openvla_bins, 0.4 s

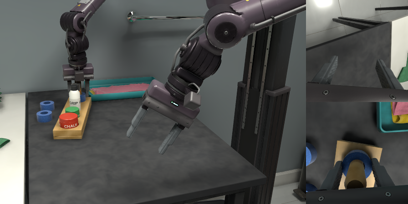R -290 -31 1298, -8 86 50, 95 -9 31, 51. L -12 82 718, -51 81 28, -86 -47 -22, 70. Base. Camera 487, 2 -94 -35

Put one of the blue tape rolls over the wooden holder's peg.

128 128 129 128 128 128 154 128 128 128 128 128 128 161 128 128 128
